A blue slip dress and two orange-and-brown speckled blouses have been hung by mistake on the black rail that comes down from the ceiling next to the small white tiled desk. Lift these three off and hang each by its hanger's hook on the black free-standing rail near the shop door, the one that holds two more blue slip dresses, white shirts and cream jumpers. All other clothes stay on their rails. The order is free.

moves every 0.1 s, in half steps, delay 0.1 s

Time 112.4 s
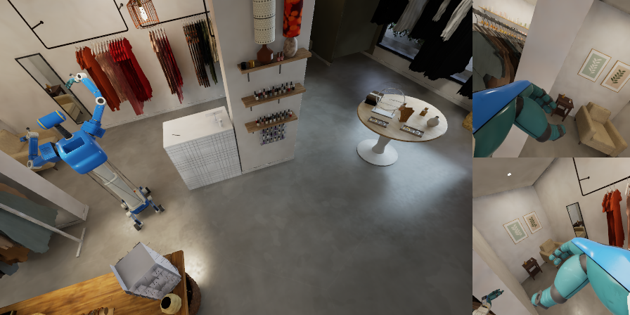C549 R000727759433543439432500574075t515502624i521592626m504591626e078770730 L000812660437542566572500569037t515479624i522427626m504427625e000844581

B525504480
B528505477
B531505474
B535506471
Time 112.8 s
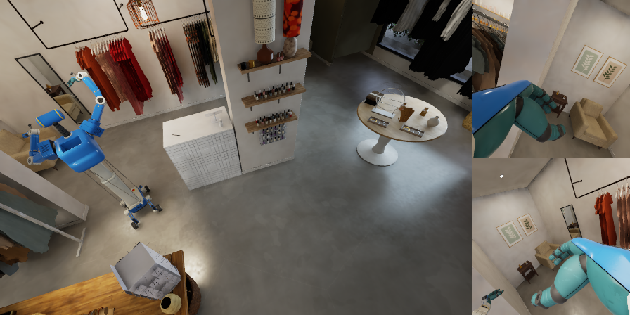C549 R000727767430543443437500578075t515502624i521592626m504591626e077770733 L000812677441542569576500565037t515479624i522427626m504427625e000844593

B537506470
B540506467
B544507464
B546507462
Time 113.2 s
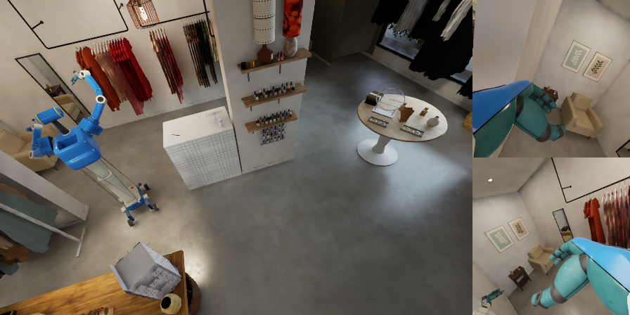C549 R000727783424543451446500584075t515502624i521592626m504591626e075770741 L000812710449542575583500556037t515479624i522427626m504427625e000844623

B550508460
B552508458
B554508455
B557508453
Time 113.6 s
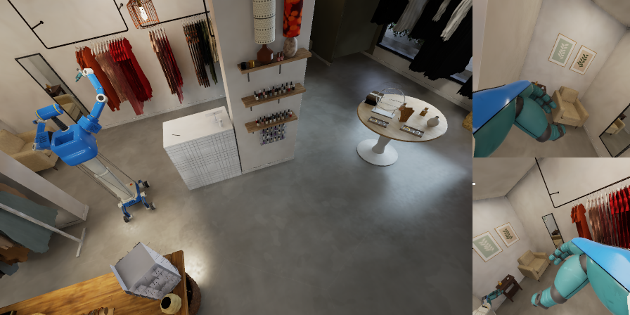C549 R000727801418543461457500590075t515502624i521592626m504591626e074770749 L000812749459542581589500545037t515479624i522427626m504427625e000844658

B559509452
B562509450
B564509448
B566509446
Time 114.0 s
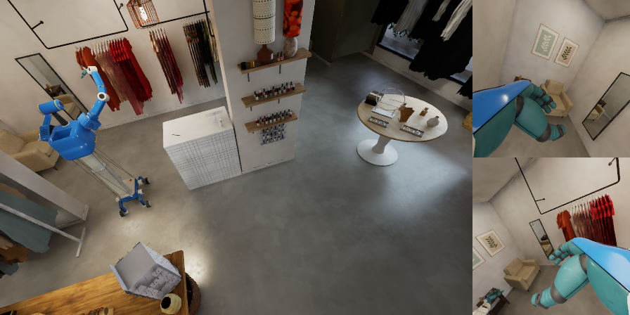C549 R009727821413543474471500596075t515502624i521592626m504591626e074770758 L000812795472542586595500531037t515479624i522427626m504427625e000844700

B567509445
B569509444
B570510442
B572510441
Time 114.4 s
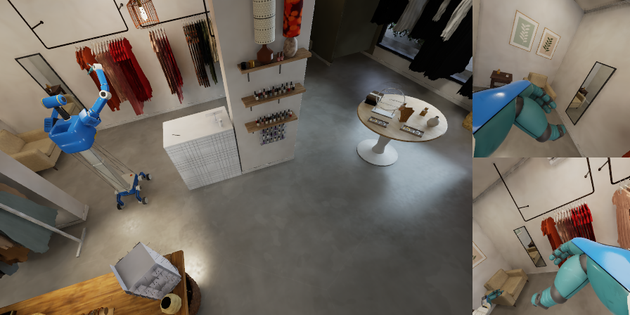C549 R022727842410543489488500599075t515502624i521592626m504591626e076770769 L000813845487542590599500514037t515479624i522427626m504427625e000844749

B573510441
B574509440
B573510440
B574510440
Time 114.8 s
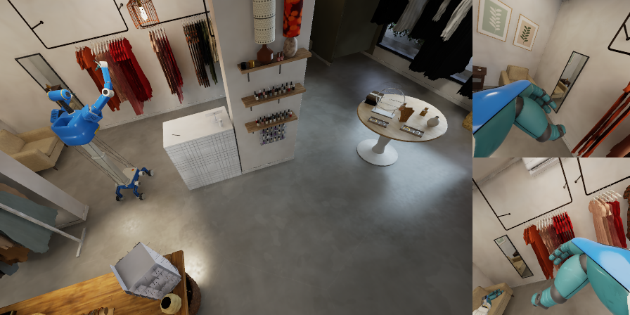C549 R040727862410543505506500600075t515502624i521592626m504591626e080770779 L000813896503542591600500496037t515479624i522427626m504427625e000844802

B576510438
B576510437
B575510438
B577510438
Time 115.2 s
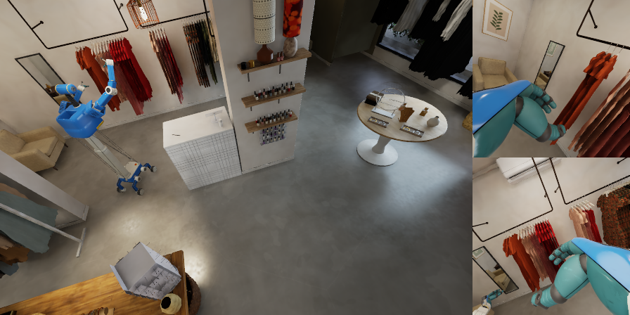C549 R059727876412543520522500597075t515502624i521592626m504591626e085770787 L000813938518542589598500480037t515479624i522427626m504427625e000844842

B577510438
B575510438
B575510439
B574510440
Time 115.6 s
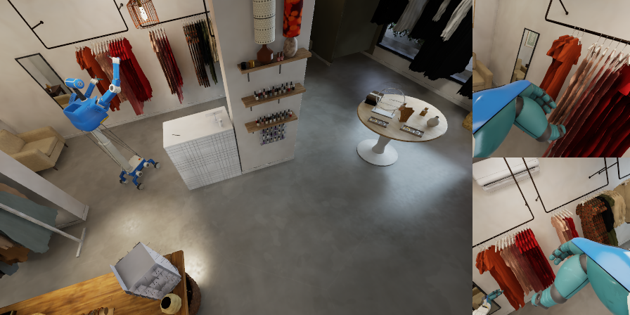C549 R087727890418543538542500591075t515502624i521592626m504591626e094770798 L000813985537542583591500460037t515479624i522427626m504427625e000844904

B573509440
B573509440
B570510443
B568510444
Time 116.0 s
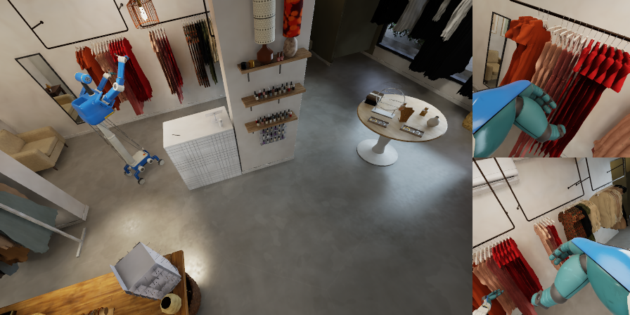C549 R110727896425543551556500583075t515502624i521592626m504591626e101770804 L000813999549542576584500446037t515479624i522427626m504427625e000844936

B569509444
B566509446
B564509448
B562509449
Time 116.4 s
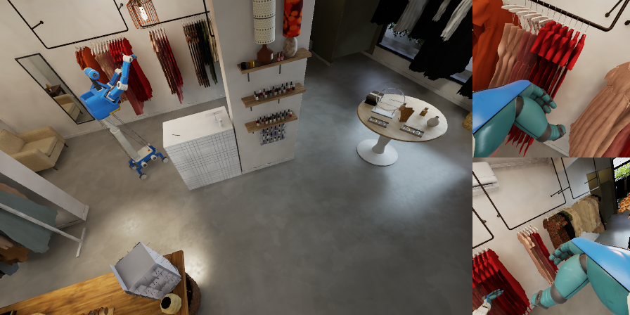C549 R134727898435543562569500572075t515502624i521592626m504591626e110770809 L026813999561542567574500432037t515479624i522427626m504427625e000844972

B561508450
B558508453
B556508454
B552508456
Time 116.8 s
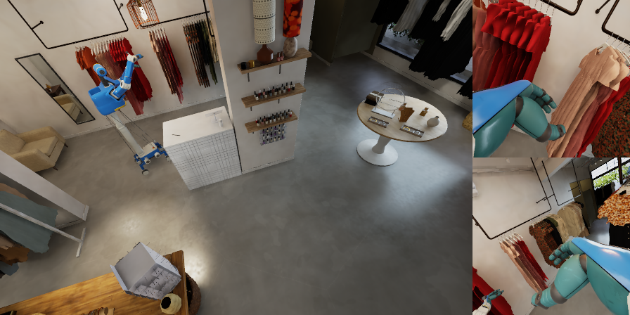C549 R159727897446543572580500560075t515502624i521592626m504591626e121770813 L075813999571542556562500421037t515479624i522427626m504427625e000844999

B551508459
B548508461
B545507463
B542506465
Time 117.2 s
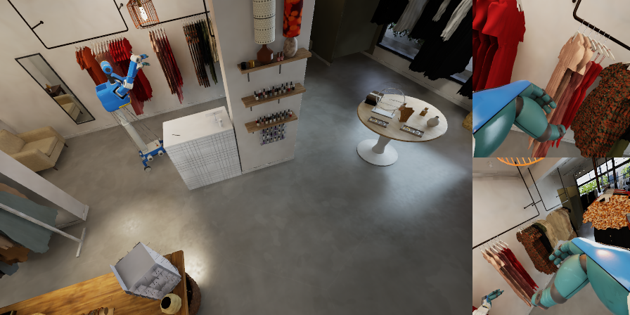C549 R174727893454543578586500551075t515502624i521592626m504591626e127770814 L107813999577542548553500415037t515479624i522427626m504427625e014844999

B540506467
B537506470
B533506473
B530505475
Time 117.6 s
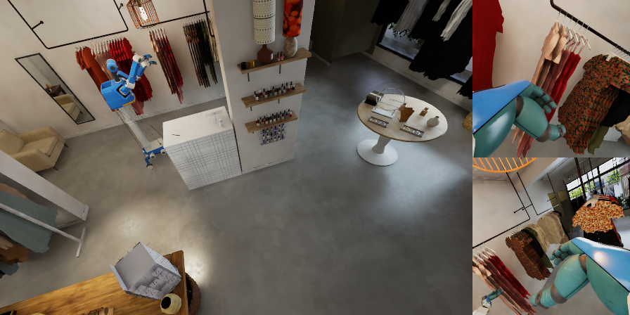C549 R189727889462543582591501541075t515502624i521592626m504591626e134770815 L139813999582542539543500410037t515479624i522427626m504427625e047844999

B527504478
B523504481
B520504484
B517503486
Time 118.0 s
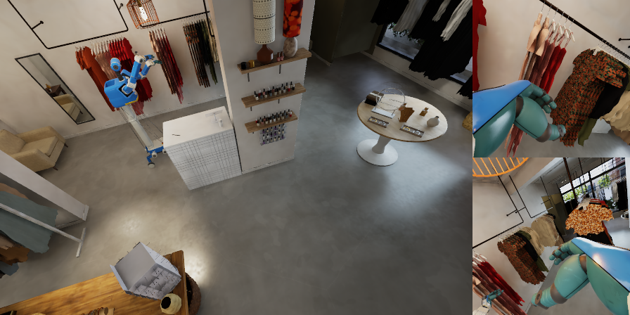C549 R196727885467543584593501536075t515502624i521592626m504591626e137770815 L156813999584542535538500408037t515479624i522427626m504427625e060844999

B513502489
B509502492
B506501495
hold
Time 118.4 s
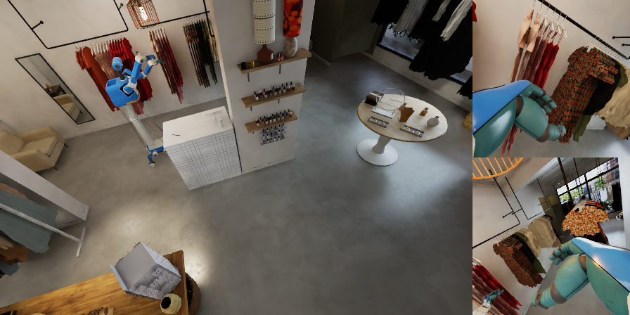C549 R200727883469543585594501534075t515502624i521592626m504591626e139770815 L165813999585542532536500407037t515479624i522427626m504427625e070844999

hold
hold
B501500500
B504500500
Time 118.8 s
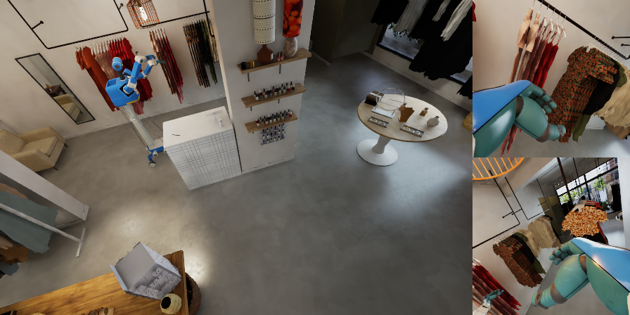C549 R200727883470543585594500533075t515502624i521592626m504591626e140770815 L165812999585542532535500406037t515479624i522427626m504427625e071844999

B508500500
B513499499
B518499499
B523499499
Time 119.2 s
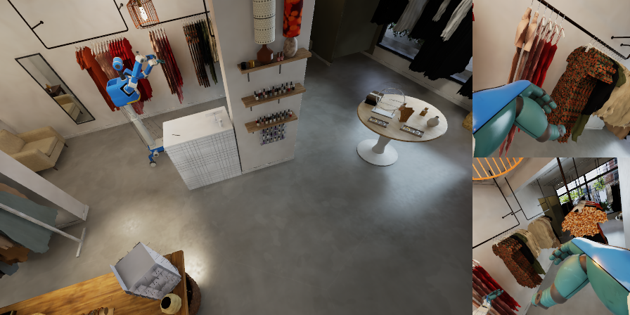C549 R203727884470543585594500533075t515502624i521592626m504591626e143770816 L169812999585542532535500406037t515479624i522427626m504427625e074844999

B527499499
B532498498
B536498498
B540498498
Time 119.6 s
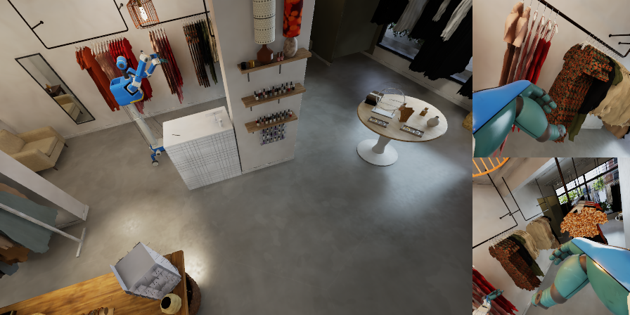C549 R216727887470543585594500533075t515502624i521592626m504591626e154770819 L182812999585542532535500406037t515479624i522427626m504427625e086844999

B544498498
B548498498
B552497497
B555497497
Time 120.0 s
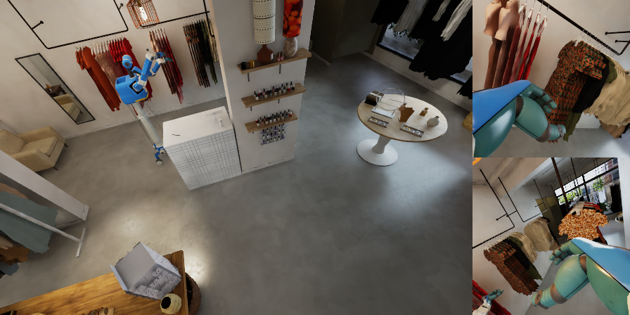C549 R237727892471543586595500532075t515502624i521592626m504591626e177770825 L205812999585542531534500406037t515479624i522427626m504427625e111844999

B558497497
B561497497
B563497497
B566497497
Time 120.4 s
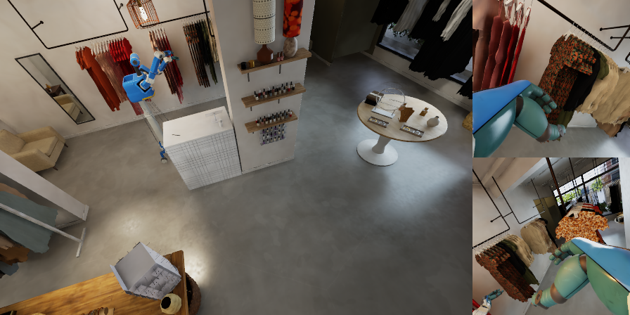C549 R263727898472543586595500531075t515502624i521592626m504591626e201770832 L232812999586542530533500406037t515479624i522427626m504427625e137844999

B568497497
B570496496
B572496496
B573496497
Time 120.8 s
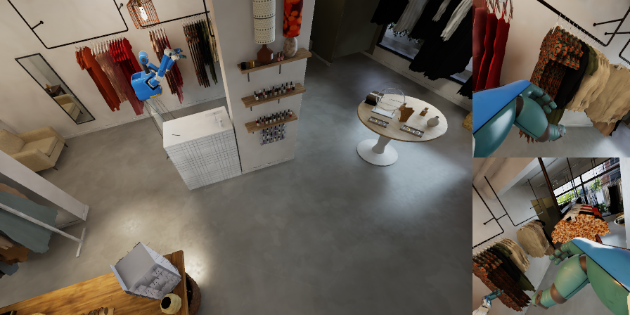C549 R288727904472543586595500530075t515502624i521592626m504591626e222770837 L259812999586542529532500405037t515479624i522427626m504427625e160844999

B573497497
B574496496
B575496496
B575496496
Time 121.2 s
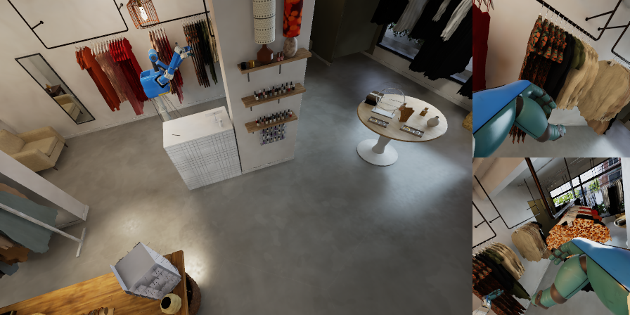C549 R319727911473543586596500529075t515502624i521592626m504591626e252770844 L292813999586542529531500405037t515479624i522427626m504427625e193844999

B575497496
B573496497
B574496497
B572496496
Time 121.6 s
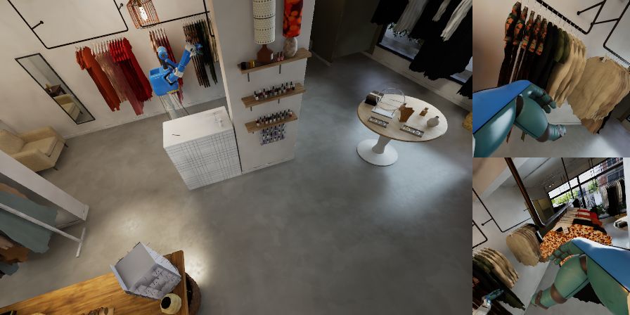C549 R355727918474543587596500528075t515502624i521592626m504591626e290770853 L329813999586542528530500405037t515479624i522427626m504427625e234844999

B571497496
B569497497
B568497497
B565496496
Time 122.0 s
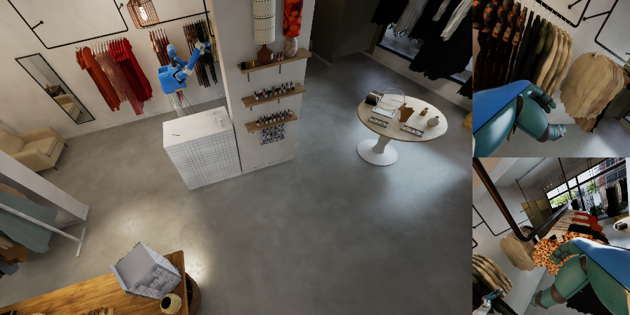C549 R384727923475543587596500527075t515502624i521592626m504591626e319770860 L360812999587542527529500404037t515479624i522427626m504427625e265844999

B562497497
B558497497
B556497497
B554497497
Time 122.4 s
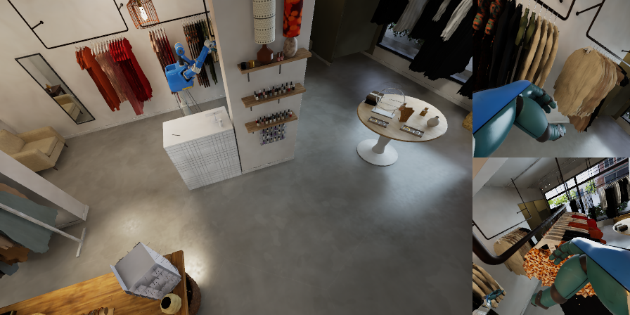C549 R406727927476543587596501526075t515502624i521592626m504591626e337770863 L384813999587542526528500404037t515479624i522427626m504427625e285844999

B549498498
B546498498
B542498498
B537498498
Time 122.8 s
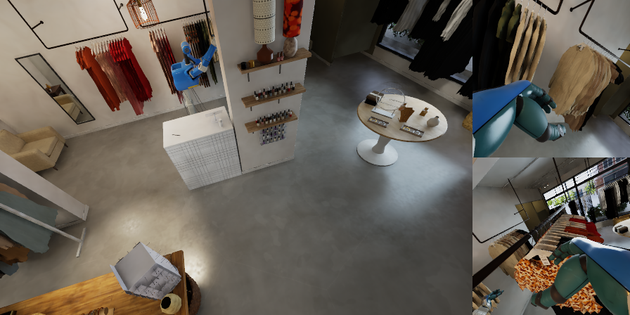C549 R429727931477543587597501526075t515502624i521592626m504591626e363770868 L408813999587542525528500404037t515479624i522427626m504427625e312844999

B533498498
B529499499
B524499499
B520499499
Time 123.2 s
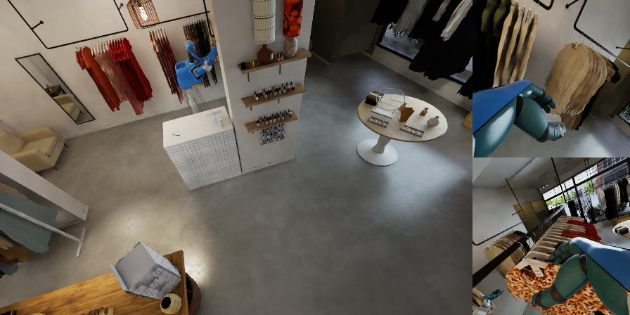C549 R442727933477543588597501525075t515502624i521592626m504591626e375770871 L421813999587542525527500404037t515479624i522427626m504427625e325844999

B516499499
B510499499
B505500500
hold
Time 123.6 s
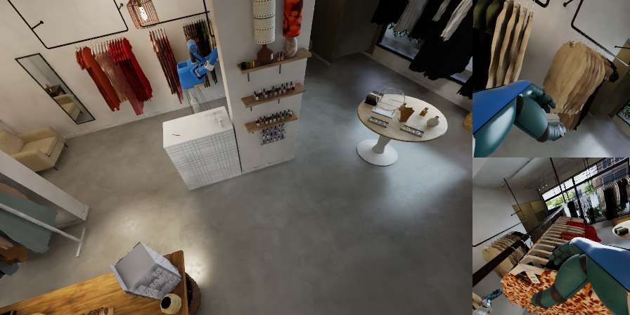C549 R446727934477543588597501525075t515502624i521592626m504591626e379770871 L426813999587542525527500404037t515479624i522427626m504427625e330844999

hold
hold
hold
hold
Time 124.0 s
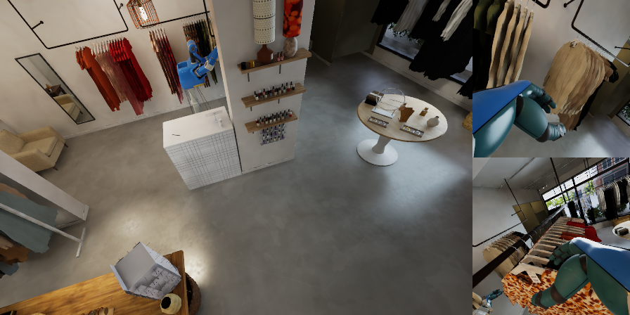C549 R445727934477543588597500525075t515502624i521592626m504591626e379770872 L425812999587542525527500404037t515479624i522427626m504427625e330844999

hold
hold
hold
hold
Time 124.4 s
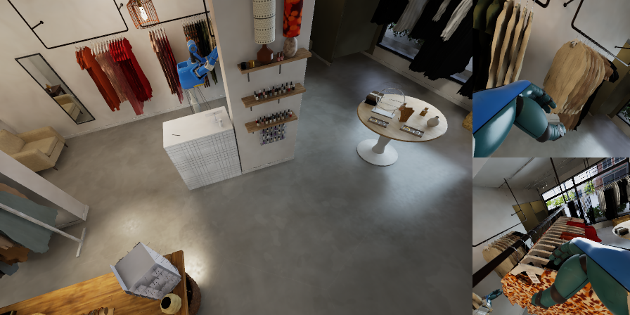C549 R446727934477543588597500525075t515502624i521592626m504591626e380770872 L426813999587542525527500404037t515479624i522427626m504427625e330844999

hold
hold
hold
hold
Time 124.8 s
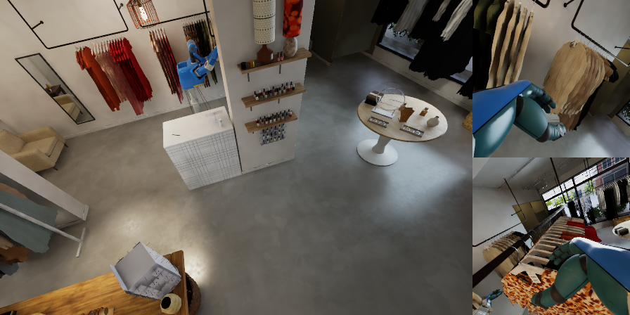C549 R445727934477543588597500525075t515502624i521592626m504591626e380770872 L426812999587542525527500404037t515479624i522427626m504427625e330844999

hold
hold
R499498511
R504498526
R510498547500498500500
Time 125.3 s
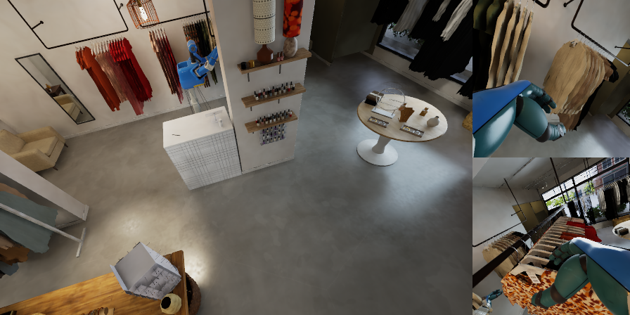C549 R446727935477542588597500525075t515502624i521592626m504591626e380770873 L426812999587542525527500404037t515479624i522427626m504427625e330844999

R515500564
R514508573
R506516575
R494524569
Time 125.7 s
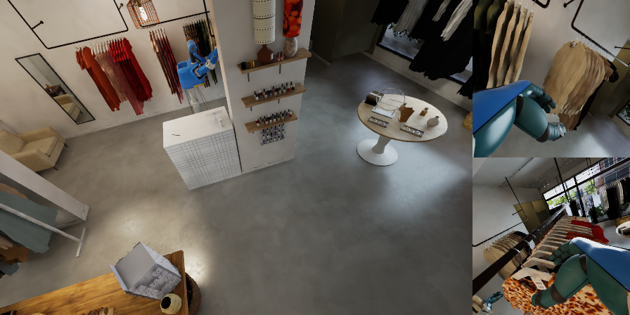C549 R449728947476543587597501526075t515502624i521592626m504591626e384769877 L426812999587542525527500404037t515479624i522427626m504427625e330844999

R483532562502498499500
R479530548
R481526541
R485522534
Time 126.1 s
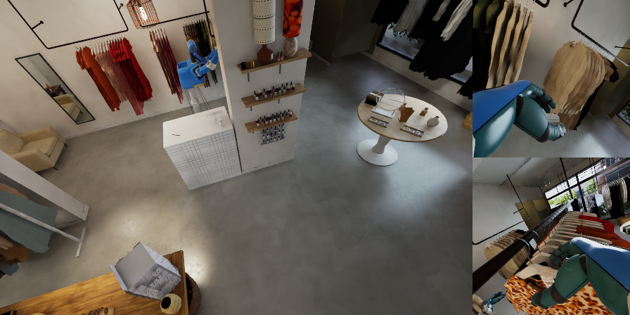C549 R448734961476542587596500527074t515502624i521592626m504591626e385772876 L426813999587542525527500404037t515479624i522427626m504427625e330844999

R490518528m500501500
R494512521e498498501
R496508516
hold
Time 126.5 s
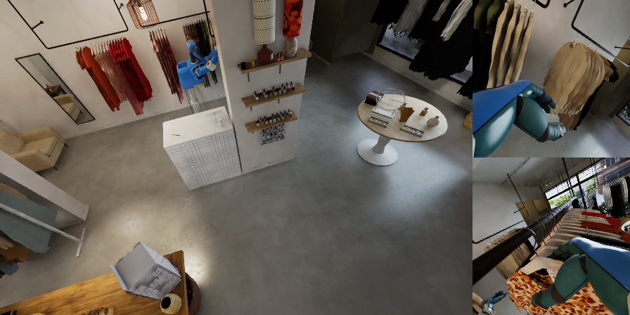C549 R445739967476542587596500527075t515502624i521592626m504591626e385773875 L426812999587542525527500404037t515479624i522427626m504427625e330844999

Rm500501499
hold
hold
Rm501502500
